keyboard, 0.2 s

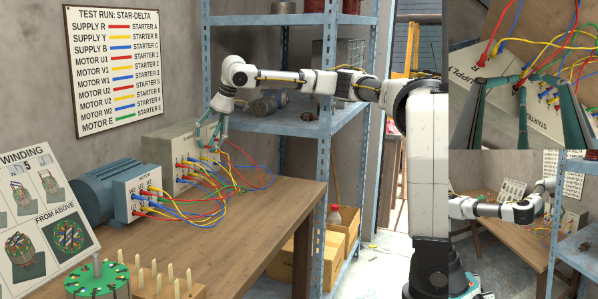R -61 396 1467, -32 93 16, -33 5 -94, 24, tips 0 -18 199, 16 9 200, -16 9 200. Base. Camera 533, 0 27 96, 100 1 0

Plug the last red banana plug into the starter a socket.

> d1 r1 s1 x1
